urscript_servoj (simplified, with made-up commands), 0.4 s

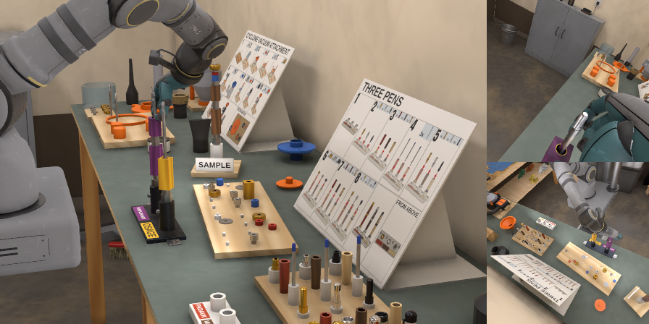R joints 17 50 62 94 0 50 -51, 367 317 981, -36 2 -93, 1 100 2, 19, tips 13 17 91, 14 62 91, 5 37 62. Torso joints 578. Base. Camera 91 -1221 1339, 27 92 -28, 96 -29 -1
servoj([0.2887, 0.8767, 1.0900, 1.6483, -0.0086, 0.8700, -0.8825])
rq_move(194)
set_thumb([0.013, 0.017, 0.091])
set_index([0.014, 0.062, 0.091])
set_middle([0.005, 0.037, 0.062])
set_torso([0.578])
set_base([0.000, 0.000, 0.0000])

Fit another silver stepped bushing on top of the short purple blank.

servoj([0.4076, 0.7890, 1.1799, 1.6095, 0.0221, 1.0065, -0.8502])
rq_move(205)
set_thumb([0.014, 0.019, 0.091])
set_index([0.014, 0.060, 0.091])
set_middle([0.005, 0.037, 0.063])
